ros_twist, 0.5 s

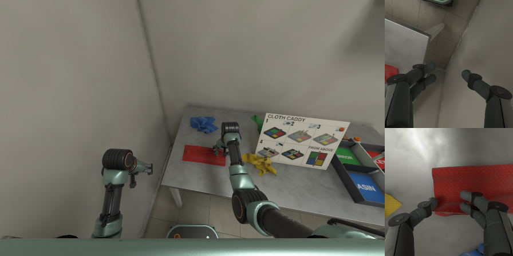R 532 -180 852, 0 0 -100, 17 99 0, 38, tips 0 -28 146, 12 27 147, -12 27 146. L 386 248 927, 21 -1 -98, -17 99 -4, 44, tips 0 31 145, 12 -30 147, -12 -30 146. Base. Head 0 49. Camera 131 1 1551, 66 0 -75, 0 -100 0

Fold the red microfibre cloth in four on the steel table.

right_twist: {linear: {x: -0.001, y: 0.001, z: -0.010}, angular: {x: 0.00, y: 0.00, z: 0.00}}
right_gripper: {position: 0.038}
right_thumb: {thumb_x: 0.000, thumb_y: 0.000, thumb_z: 0.000}
right_index: {index_x: 0.000, index_y: 0.000, index_z: 0.000}
right_middle: {middle_x: 0.000, middle_y: 0.000, middle_z: 0.000}
left_twist: {linear: {x: -0.002, y: 0.002, z: 0.001}, angular: {x: 0.00, y: 0.00, z: 0.00}}
left_gripper: {position: 0.044}
left_thumb: {thumb_x: 0.000, thumb_y: 0.000, thumb_z: 0.000}
left_index: {index_x: 0.000, index_y: 0.000, index_z: 0.000}
left_middle: {middle_x: 0.000, middle_y: 0.000, middle_z: 0.000}
cmd_vel: {linear: {x: 0.000, y: 0.000}, angular: {z: 0.000}}
head: {pan: 0.00, tilt: 0.00}
